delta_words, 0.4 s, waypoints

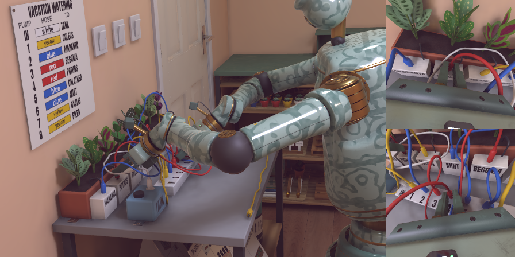R -74 575 1627, -78 61 -16, -21 0 98, 12. L -237 546 1442, -75 61 26, 33 -1 94, 12. Base. Camera 632, -2 29 96, 100 6 0

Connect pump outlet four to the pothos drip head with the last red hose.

R left 1 down 16 near 1 tipright 1 close 12 L down 17 tipright 1 close 12 B500500500
